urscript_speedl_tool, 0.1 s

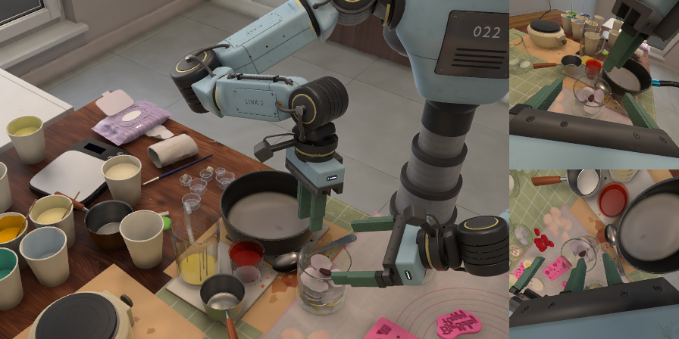R 95 694 696, -1 98 -20, -40 17 90, 31. L 156 708 633, -84 43 34, 37 0 93, 110. Camera 849, 0 65 76, 100 0 0

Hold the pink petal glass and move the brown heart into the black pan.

speedl(in_tool([-0.016, -0.068, 0.019, 0.01, 0.27, -1.05]), a=5) # right
rq_move(183) # right
speedl(in_tool([0.000, 0.000, 0.000, 0.00, 0.00, 0.00]), a=5) # left
rq_move(0) # left
